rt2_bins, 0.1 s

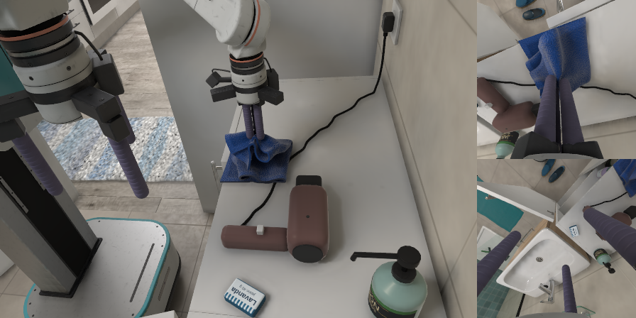R 565 -348 285, 0 0 -100, 0 100 0, 116. L 696 -32 97, 0 0 -100, 14 99 0, 10. Camera 818 -636 563, -21 73 -65, 98 16 -13

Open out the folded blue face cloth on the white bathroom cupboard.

0 128 128 128 128 128 128 0 128 140 137 128 128 128 240
